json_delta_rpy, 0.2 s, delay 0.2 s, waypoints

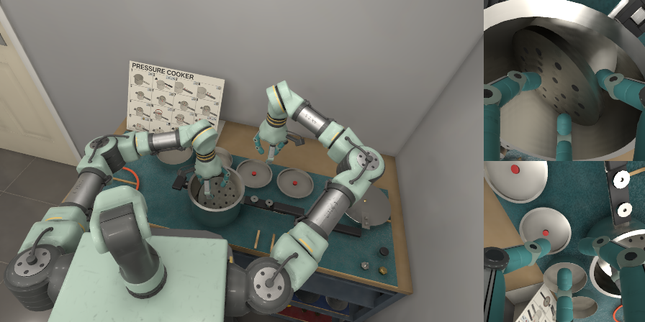R 518 -261 236, 0 1 -100, -47 88 0, 36, tips 0 -26 146, 23 13 147, -22 13 146. L 450 -78 119, -10 -14 -99, 56 81 -17, 63, tips 0 45 146, 32 -18 147, -32 -18 147. Base. Camera -146 -132 976, 65 -4 -76, 2 -100 7

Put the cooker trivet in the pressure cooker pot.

{"right": {"position": {"x": 0.3, "y": 0.3, "z": 0.0}, "thumb": {"thumb_x": 0.0, "thumb_y": -0.6, "thumb_z": -0.8}, "index": {"index_x": 0.4, "index_y": 0.1, "index_z": -0.8}, "middle": {"middle_x": 0.6, "middle_y": -0.1, "middle_z": -0.3}}, "left": {"position": {"x": 0.5, "y": -0.2, "z": -14.3}, "rotation": {"roll": 5.6, "pitch": -3.9, "yaw": -0.3}, "grip": 0.42, "thumb": {"thumb_x": 0.0, "thumb_y": -4.8, "thumb_z": 0.0}, "index": {"index_x": -0.4, "index_y": -0.4, "index_z": -0.1}, "middle": {"middle_x": 0.0, "middle_y": -0.2, "middle_z": -0.1}}}
